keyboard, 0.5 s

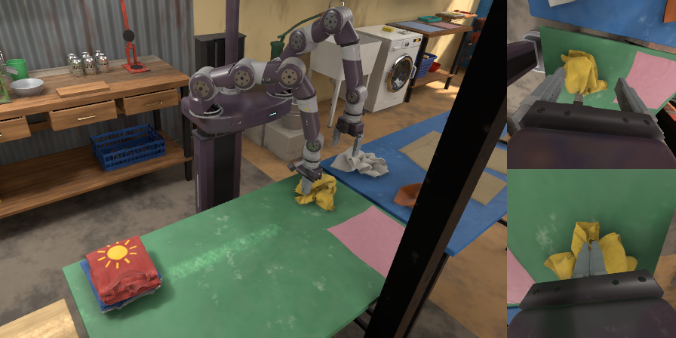R 264 863 1188, -1 100 0, -61 -1 80, 5. L 414 705 1277, 1 100 -1, 60 -1 -80, 94. Base. Camera 1709, 3 55 84, 100 -6 0

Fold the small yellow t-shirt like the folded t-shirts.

R> a1 r35 s2 x2
